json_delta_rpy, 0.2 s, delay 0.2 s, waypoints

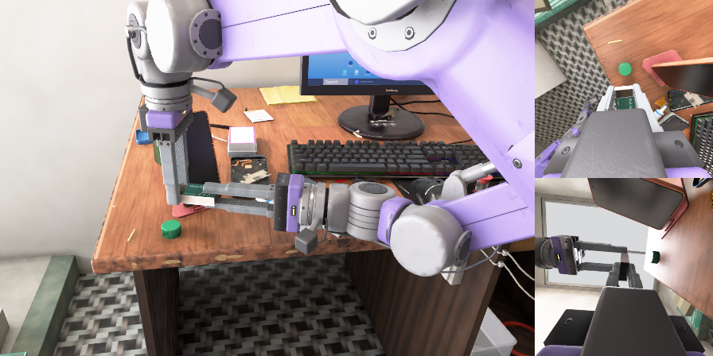R 580 411 85, 30 95 0, 0 0 -100, 14. L 594 462 92, 1 0 -100, 96 -29 1, 34. Camera 7 416 437, 86 -14 -49, -15 -99 1

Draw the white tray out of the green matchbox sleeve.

{"right": {"position": {"x": -0.1, "y": -0.2, "z": 0.3}, "rotation": {"roll": -0.3, "pitch": 0.2, "yaw": 0.4}, "grip": 0.15}, "left": {"position": {"x": 3.7, "y": 12.3, "z": 0.1}, "rotation": {"roll": 0.1, "pitch": 0.0, "yaw": 0.0}, "grip": 0.38}}
